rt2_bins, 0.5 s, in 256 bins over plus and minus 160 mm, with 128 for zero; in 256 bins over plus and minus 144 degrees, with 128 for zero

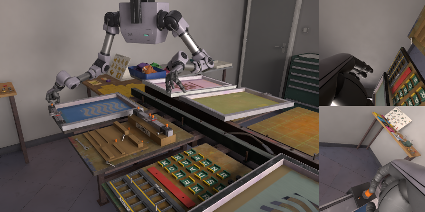R 408 -506 55, 0 0 -100, 8 -100 0, 7, tips 15 30 108, 22 62 110, 5 44 74, -11 40 66, -27 38 59. L 427 413 282, 42 53 -74, -90 36 -26, 96, tips 15 12 123, 26 -105 124, 5 -106 125, -16 -106 122, -40 -102 103. Base. Camera 1545 853 668, -84 -40 -36, -43 90 0

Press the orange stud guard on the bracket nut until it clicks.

0 126 128 122 128 128 128 234 128 128 128 128 128 128 128 128 128 128 128 128 128 128 128 128 128 128 128 128 128 0 128 128 128 128 128 128 128 128 128 128 128 128 128 128 128 128 128 128
